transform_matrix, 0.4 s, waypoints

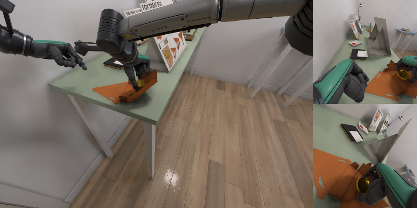R 599 20 52, -3 -17 -98, 98 -19 1, 30, tips 15 14 124, 15 74 125, 6 44 63, -10 42 56, -22 42 51. L 639 220 98, -15 -66 -74, -98 20 1, 0, tips 21 -45 80, 17 -47 124, 6 -44 74, -10 -40 66, -22 -39 60. Base. Camera 212 -8 317, 71 -8 -70, -8 -100 2
right matrix: 0.192 0.981 -0.027 0.599 0.966 -0.194 -0.173 0.020 -0.175 0.007 -0.985 0.052; gripper: 0.030; thumb: 0.015 0.014 0.124; index: 0.015 0.074 0.125; middle: 0.006 0.044 0.063; ring: -0.010 0.042 0.056; little: -0.022 0.042 0.051
left matrix: -0.142 -0.979 -0.147 0.639 -0.724 0.204 -0.658 0.220 0.674 0.013 -0.738 0.098; gripper: 0.000; thumb: 0.021 -0.045 0.080; index: 0.017 -0.047 0.124; middle: 0.006 -0.044 0.074; ring: -0.010 -0.040 0.066; little: -0.022 -0.039 0.060
base: 0.000 0.000 0.000

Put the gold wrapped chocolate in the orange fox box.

right matrix: 0.202 0.979 -0.012 0.598 0.975 -0.202 -0.094 0.009 -0.095 0.007 -0.995 0.036; gripper: 0.014; thumb: 0.016 0.030 0.122; index: 0.016 0.059 0.123; middle: 0.006 0.045 0.063; ring: -0.011 0.042 0.056; little: -0.022 0.042 0.050
left index: 0.017 -0.048 0.124; middle: 0.006 -0.043 0.075
